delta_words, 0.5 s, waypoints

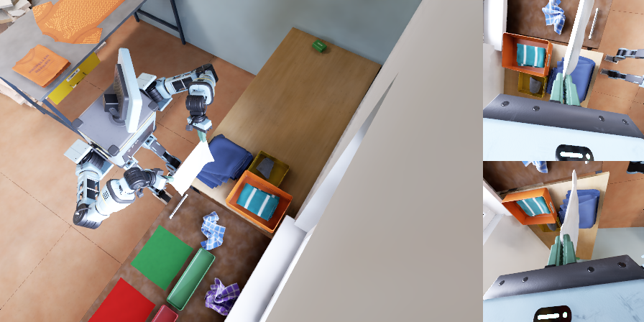R -366 1275 455, 45 85 28, -80 24 54, 3. L -226 1275 659, 3 93 -37, -81 24 53, 4. Base. Camera 1725, -3 92 39, 100 3 0

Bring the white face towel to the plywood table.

R away 1 tipaway 0 close 1 L right 1 away 2 tipaway 0 close 4 B502521501
